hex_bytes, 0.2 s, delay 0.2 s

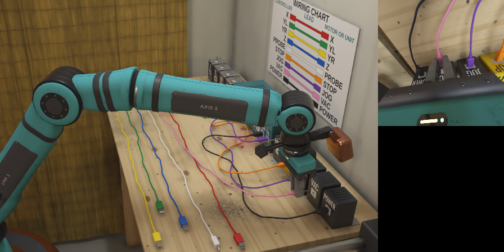R 275 687 928, 14 99 3, -25 0 97, 12. Camera 1587, 0 48 88, 100 0 0

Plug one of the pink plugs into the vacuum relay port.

8077FE7FB800800800FFF
